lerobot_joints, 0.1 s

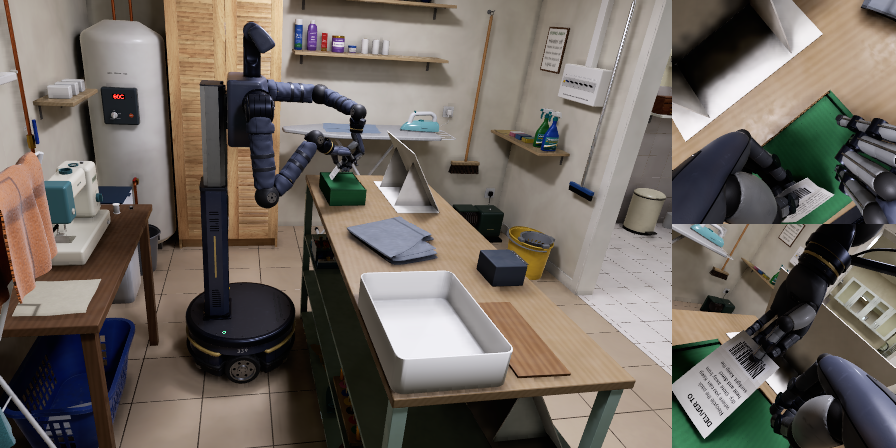R joints 2 13 -22 138 8 -77 8, 443 -80 150, 31 14 -94, 86 37 34, 0, tips 15 41 124, 21 51 126, 4 49 125, -12 51 122, -28 90 109. L joints 87 19 -94 88 93 -80 67, 470 -9 162, -65 -7 -76, -76 9 64, 0, tips 15 -37 124, 21 -48 125, 5 -48 124, -12 -50 121, -28 -55 109. Torso joints 782. Base. Camera -24 -2086 769, 20 90 -40, 98 -19 7
{"right_j1.pos": 1.6, "right_j2.pos": 12.6, "right_j3.pos": -22.1, "right_j4.pos": 137.9, "right_j5.pos": 7.9, "right_j6.pos": -77.0, "right_j7.pos": 8.2, "right_grip.pos": 0, "right_thumb_x.pos": 14.8, "right_thumb_y.pos": 41.1, "right_thumb_z.pos": 123.9, "right_index_x.pos": 21.4, "right_index_y.pos": 51.2, "right_index_z.pos": 125.6, "right_middle_x.pos": 3.7, "right_middle_y.pos": 49.2, "right_middle_z.pos": 124.8, "right_ring_x.pos": -12.1, "right_ring_y.pos": 51.3, "right_ring_z.pos": 121.6, "right_little_x.pos": -27.9, "right_little_y.pos": 90.2, "right_little_z.pos": 108.9, "left_j1.pos": 87.2, "left_j2.pos": 18.6, "left_j3.pos": -94.3, "left_j4.pos": 87.7, "left_j5.pos": 93.0, "left_j6.pos": -79.8, "left_j7.pos": 67.1, "left_grip.pos": 0, "left_thumb_x.pos": 15.2, "left_thumb_y.pos": -36.9, "left_thumb_z.pos": 123.7, "left_index_x.pos": 20.9, "left_index_y.pos": -48.4, "left_index_z.pos": 124.6, "left_middle_x.pos": 4.6, "left_middle_y.pos": -47.8, "left_middle_z.pos": 123.8, "left_ring_x.pos": -12.2, "left_ring_y.pos": -49.9, "left_ring_z.pos": 120.7, "left_little_x.pos": -27.8, "left_little_y.pos": -54.6, "left_little_z.pos": 109.3, "t1.pos": 781.8, "forward.pos": 0.0, "left.pos": 0.0, "turn_left.pos": 0.0}

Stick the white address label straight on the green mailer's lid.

{"right_j1.pos": 1.6, "right_j2.pos": 12.5, "right_j3.pos": -22.3, "right_j4.pos": 138.0, "right_j5.pos": 7.7, "right_j6.pos": -77.0, "right_j7.pos": 8.2, "right_grip.pos": 0, "right_thumb_x.pos": 14.8, "right_thumb_y.pos": 44.2, "right_thumb_z.pos": 123.0, "right_index_x.pos": 20.8, "right_index_y.pos": 47.6, "right_index_z.pos": 124.4, "right_middle_x.pos": 3.8, "right_middle_y.pos": 49.0, "right_middle_z.pos": 124.0, "right_ring_x.pos": -12.2, "right_ring_y.pos": 52.0, "right_ring_z.pos": 121.6, "right_little_x.pos": -27.7, "right_little_y.pos": 90.3, "right_little_z.pos": 109.0, "left_j1.pos": 85.9, "left_j2.pos": 18.1, "left_j3.pos": -94.8, "left_j4.pos": 86.1, "left_j5.pos": 92.0, "left_j6.pos": -78.9, "left_j7.pos": 66.2, "left_grip.pos": 0, "left_thumb_x.pos": 15.1, "left_thumb_y.pos": -45.4, "left_thumb_z.pos": 120.9, "left_index_x.pos": 20.3, "left_index_y.pos": -43.1, "left_index_z.pos": 122.4, "left_middle_x.pos": 4.7, "left_middle_y.pos": -44.6, "left_middle_z.pos": 121.9, "left_ring_x.pos": -12.0, "left_ring_y.pos": -50.7, "left_ring_z.pos": 121.5, "left_little_x.pos": -27.8, "left_little_y.pos": -54.6, "left_little_z.pos": 109.3, "t1.pos": 781.8, "forward.pos": 0.1, "left.pos": 0.0, "turn_left.pos": 0.0}
